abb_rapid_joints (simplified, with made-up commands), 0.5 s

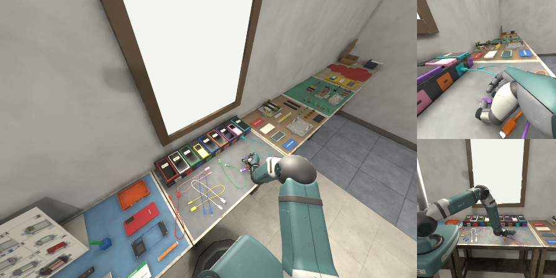R joints -44 67 97 -44 62, 512 488 10, 3 77 -64, 100 -2 2, 11, tips 17 28 106, 17 66 107, 6 43 74. Torso joints 698. Base. Head 52 50. Camera -13 234 825, 40 51 -77, 79 -62 0
MoveAbsJ [-44.0,67.0,96.7,-43.8,62.4], v10, fine, tool0;
g_MoveTo 11.1;
Set_thumb [17.4,28.4,106.3];
Set_index [17.4,65.7,107.5];
Set_middle [6.4,43.4,74.2];
Set_torso [697.9];
Set_base [0.0,0.0,0.0];
Set_head [52.0,50.0];

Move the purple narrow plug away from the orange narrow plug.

MoveAbsJ [-43.9,68.8,95.3,-44.2,62.4], v30, fine, tool0;
g_MoveTo 9.8;
Set_thumb [17.5,30.8,106.4];
Set_index [17.3,63.2,107.5];
Set_middle [6.3,43.4,74.4];
